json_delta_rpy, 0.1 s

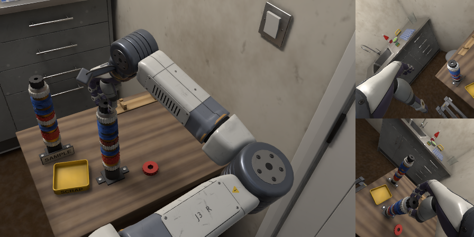R 553 -319 288, 0 -1 -100, 89 46 0, 27, tips 16 25 124, 24 67 125, 6 66 125, -10 40 62, -21 39 56. L 625 -8 417, 0 0 -100, -100 0 0, 96, tips 15 12 123, 21 -106 124, 4 -106 125, -13 -107 122, -28 -104 102. Base. Camera -76 -297 828, 69 -23 -68, -25 -97 7

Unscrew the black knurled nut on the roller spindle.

{"right": {"position": {"x": 0.1, "y": 0.0, "z": 0.9}, "rotation": {"roll": -0.2, "pitch": 0.1, "yaw": 11.0}, "grip": 0.13}}
